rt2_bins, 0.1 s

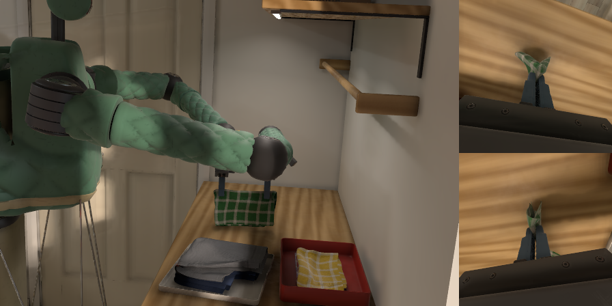R 751 155 933, 0 1 -100, -22 -97 -1, 5. L 593 191 934, 0 1 -100, 23 97 1, 4. Base. Camera 251 -1641 1529, 19 95 -23, 98 -18 5

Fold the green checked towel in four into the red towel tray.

0 130 126 134 130 128 122 241 130 128 134 130 127 123 241 128 128 128
